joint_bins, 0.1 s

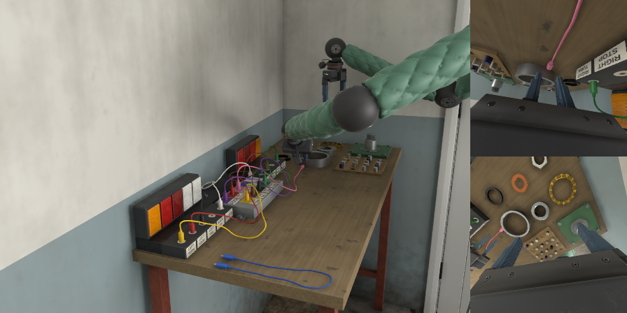R joints 50 5 -36 79 34 -116 39, 887 5 255, 0 0 -100, 0 -100 0, 110. L joints 49 54 -73 89 98 -36 133, 827 296 60, 33 -61 -72, 88 48 0, 28. Torso joints 901. Camera -274 1626 604, 71 -64 -30, -67 -74 -3

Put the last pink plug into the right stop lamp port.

128 128 128 128 128 128 128 255 128 127 128 127 128 128 127 64 128
